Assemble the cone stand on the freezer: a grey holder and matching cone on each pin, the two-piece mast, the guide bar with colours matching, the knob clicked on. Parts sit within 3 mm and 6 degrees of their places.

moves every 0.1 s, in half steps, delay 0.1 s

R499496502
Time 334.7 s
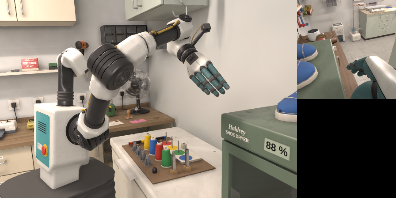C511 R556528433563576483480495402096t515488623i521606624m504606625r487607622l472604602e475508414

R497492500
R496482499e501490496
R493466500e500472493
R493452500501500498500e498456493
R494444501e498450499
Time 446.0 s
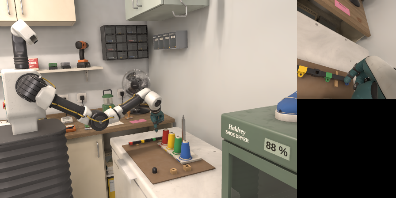C511 R507613600511599502500498600022t515521624i515572625m506544574r490540566l478539560e433581547

R455532530499462497500
R456530528499464497500
R464522525499472497500
R474514517499480497500
R485506508500488500500
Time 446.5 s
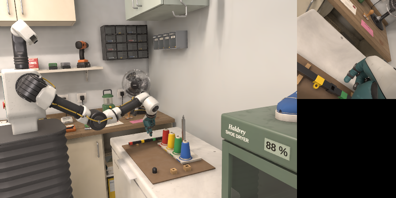C511 R496621607512599505467500595023t515521624i516573625m506544574r490540566l478539560e430581552

hold
hold
hold
hold
R499496502
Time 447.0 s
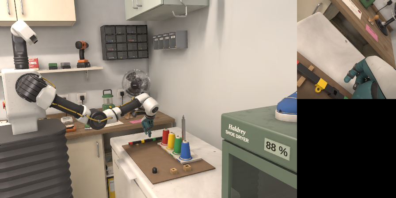C511 R495623608512599505462499593023t515521624i516573625m506544574r490540566l478539560e430580553

R500496500
hold
hold
hold
R497508501t500503500i500497500
R496520500t500508499i500492499m500500498r500500498l501500498
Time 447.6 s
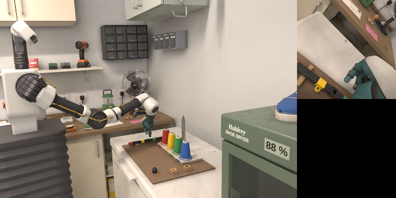C511 R495623608512599505463499593023t515521624i516573625m506544574r490540566l478539560e430580553

R496528500t500502500i500497500m501500500r499500500l501500500
R497528501499500497500t500507499i500493498m500500498r500500498l500500498
R497526501t500500501i500499500m500500501r500500501l500500501
R496520500t501505499i501494499m500500499r500500499l500500499
R496510500t500502501i499499501m500500502r500500501l500500501
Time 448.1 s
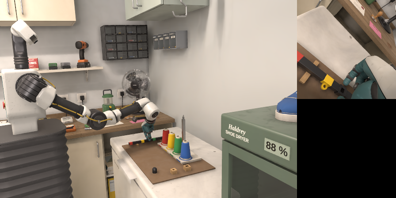C511 R495630608513599505463500593013t515527624i516566625m506543573r490540565l479539559e429581552

R497502501t500503501i499498501r500500501
Rt500502501i499499501
Rt500504500i500496500
Rt500506500i501494500
Ri501494500
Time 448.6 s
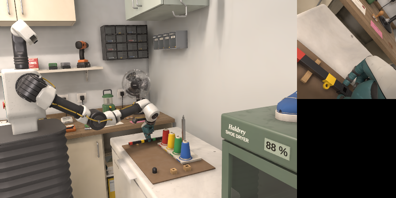C511 R495631609513599505463500593007t515531625i515563626m506543574r490540566l478539559e429581552

Rt500503499i500496499
Rt501510496i502490496m500500498r500501498l501500498
Rt501516494i502484494m500500497r500500497
Rt502518494i503484494l501501497
R498494499m500500497r500500497
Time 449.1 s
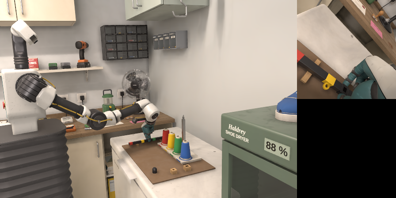C511 R495631609513599505463500593004t515533624i515560625m506544572r490540564l479539558e429581552

R496474498i503484494m500500497r500500497l501500498
R496448498m500500497r500500497l500500498
R497418501m500500497r500500497l500500498
R496396503
R497384501m500500497r500501497l500501498
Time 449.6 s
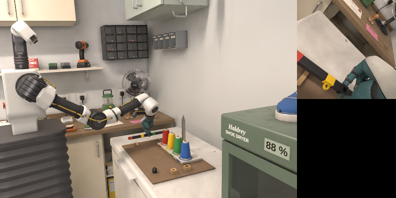C511 R495620608513599505463500593004t515533624i516560625m506544568r490540560l479540554e429581553

R498386499500502500500
R502388496500506500500m500500497l500501498
R510390493500510500500
R521408483499520502500m500501498r500501499l500501499
R532428475499532502500
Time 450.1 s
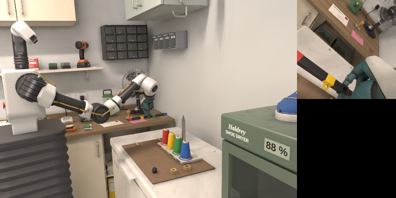C511 R497591607514599505468500595004t515533624i516560625m506544564r490541557l478541552e434573555

R536456470500536500500
R539472469501538498500m500501499r499501499l500500499
R538486471500538500500
R540486472500540500500
R538486471500538500500
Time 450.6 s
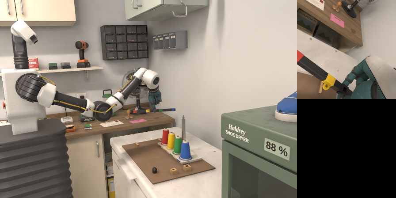C511 R507583599513599500501500600005t515533624i516560625m506546563r490542556l478542551e438570551

R539486469501538498500
R538486471501538498500
R539486469498538499500
R539484469498538499500
R538484471500538500500
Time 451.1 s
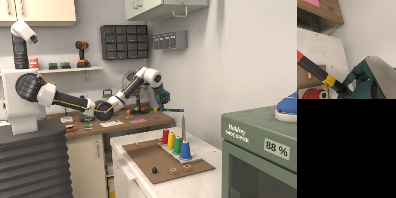C511 R518580591513599495534500594005t515533624i516560625m506546563r490542556l478542551e440569549

R538484471501538498500
R538486471498538499500
R540486470498538499500t503517494r500501500
R538486471501538498500
R539486469501538498500
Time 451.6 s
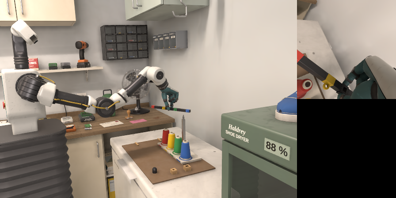C511 R529578583510599491564500577005t516533624i516560625m506546563r490543556l478542551e442564548

R538484471498536499500
R538484471498536499500
R538486471499538497500
R538492471501538498500
R535500472500536500500
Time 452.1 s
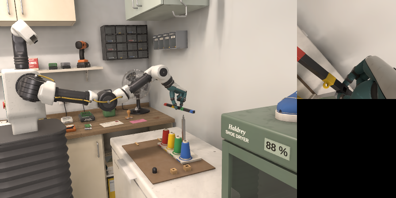C511 R540575575507599488586500551005t516533624i516561625m506546563r490543556l478542551e445556548

R523518480500524500500
R509532491498512499500
R499526497
hold
R495496502501500498500
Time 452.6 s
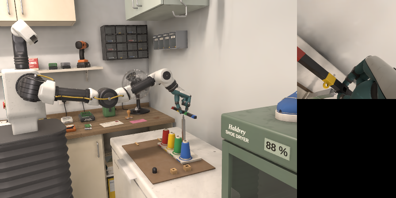C511 R545580572505599487593501537005t516533624i516561625m506546563r490543556l478542551e446553548

hold
hold
R496498500
R496502498500498500500
R496504498
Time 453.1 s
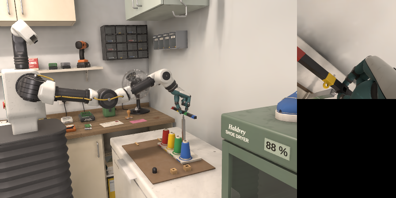C511 R545581572505599487593500537005t516533624i516561625m506546563r490543556l478542551e446553548

R496504498
R496506500
R496506500
R496506500499498497500
R496506500
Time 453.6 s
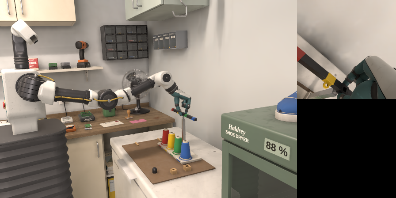C511 R545583571505599487593500538005t516533624i516561625m506546563r490543556l478542551e446555547

R496508500
R496504500
R496502500
hold
hold
